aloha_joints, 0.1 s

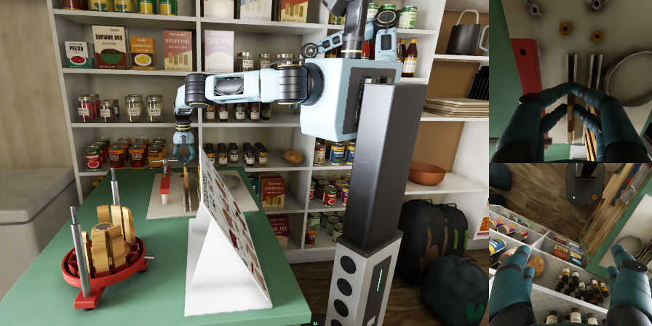R joints -20 147 35 122 -42 66 140, 376 -167 358, 0 0 -100, 0 100 0, 112, tips 19 -66 131, 19 66 131, -19 66 131, -19 -66 131. L joints 84 40 -105 60 -84 71 -95, 580 322 117, 0 -1 -100, -41 -91 1, 0, tips 19 6 129, 19 -6 129, -19 -10 130, -19 10 130. Torso joints 877. Base. Camera -519 825 507, 76 -57 -31, -59 -81 3
[1.467, 0.699, -1.837, 1.041, -1.463, 1.241, -1.655, 0.00, 0.019, 0.006, 0.129, 0.019, -0.006, 0.129, -0.019, -0.010, 0.130, -0.019, 0.010, 0.130, -0.341, 2.557, 0.611, 2.132, -0.739, 1.160, 2.436, 1.00, 0.019, -0.066, 0.131, 0.019, 0.066, 0.131, -0.019, 0.066, 0.131, -0.019, -0.066, 0.131, 0.877, 0.000, 0.000, 0.000]

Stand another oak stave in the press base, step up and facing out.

[1.490, 0.711, -1.833, 1.061, -1.463, 1.263, -1.648, 0.02, 0.019, 0.010, 0.131, 0.019, -0.010, 0.131, -0.019, -0.010, 0.131, -0.019, 0.010, 0.131, -0.341, 2.557, 0.610, 2.133, -0.739, 1.160, 2.436, 1.00, 0.019, -0.066, 0.131, 0.019, 0.066, 0.131, -0.019, 0.066, 0.131, -0.019, -0.066, 0.131, 0.877, 0.000, 0.000, 0.000]
